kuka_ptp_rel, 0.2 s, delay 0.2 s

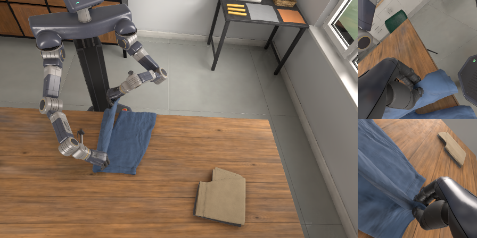R joints 17 69 -43 32 72 -77 -65, 668 -155 852, -1 0 -100, 39 92 -1, 0, tips 14 46 121, 21 58 125, 3 57 125, -12 52 122, -28 53 109. L joints 34 52 -65 106 91 -95 -50, 332 27 919, -4 -7 -100, 42 90 -8, 0, tips 17 -48 121, 21 -60 126, 4 -55 124, -13 -51 122, -28 -52 109. Torso joints 531. Base. Camera 1271 -143 2044, -48 35 -81, 45 89 12

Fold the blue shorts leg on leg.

L: SET_middle({middle_x 0.9, middle_y 1.2, middle_z 0.1})
SET_base({forward 6.2, left 13.3, turn_left 0.00})
